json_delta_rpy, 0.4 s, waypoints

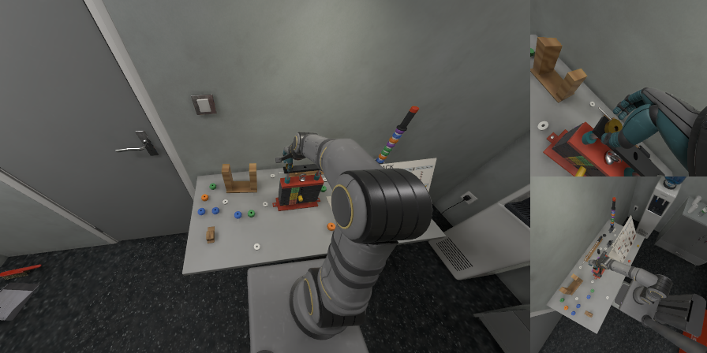R 513 -1 284, 0 0 -100, 100 2 0, 36, tips 12 13 105, 18 62 105, 3 62 105. Base. Camera 17 149 791, 66 -8 -75, -12 -99 0

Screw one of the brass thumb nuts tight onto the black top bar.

{"arm": {"position": {"x": 27.9, "y": 5.0, "z": -0.1}, "rotation": {"roll": -0.1, "pitch": 0.1, "yaw": 0.1}, "grip": 0.40, "thumb": {"thumb_x": 0.3, "thumb_y": 4.7, "thumb_z": -0.8}, "index": {"index_x": 0.0, "index_y": 0.1, "index_z": 0.0}, "middle": {"middle_x": 0.1, "middle_y": -0.2, "middle_z": -0.1}}, "base": {"forward": 0.1, "left": -0.1, "turn_left": 0.0}}
